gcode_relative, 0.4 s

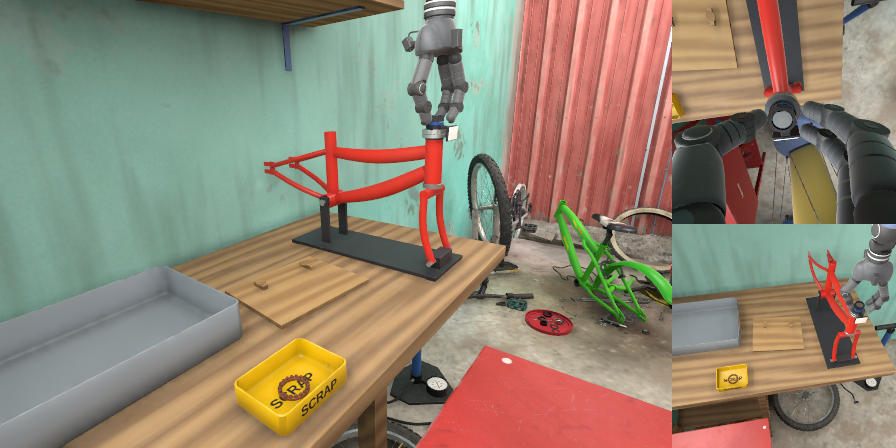R 685 -179 1128, 0 0 -100, -51 -86 0, 41, tips 0 -32 176, 15 31 178, -15 31 178. Base. Camera 587 673 1169, 35 -88 -32, -93 -35 -4

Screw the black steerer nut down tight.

G91 G1 X0.2 Y0.0 Z-0.3 A0.1 B0.1 C41.8 S40.9
